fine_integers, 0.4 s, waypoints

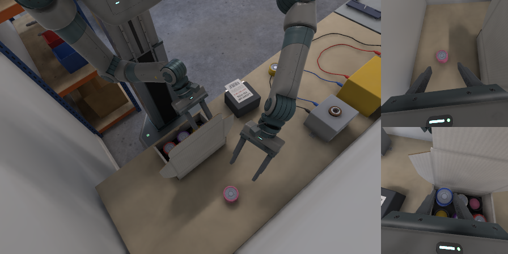R 452 -23 115, 59 0 -81, 0 -100 0, 56. L 663 -24 114, 11 -57 -81, -98 -18 0, 84. Base. Camera 818 -243 908, -45 19 -87, 60 79 -14
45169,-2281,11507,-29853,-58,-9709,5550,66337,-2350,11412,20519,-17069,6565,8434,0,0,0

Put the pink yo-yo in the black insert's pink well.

45169,-2281,11507,-29830,182,-9731,4901,68673,-10169,7412,18660,-18608,6100,8434,-22,-18,-1
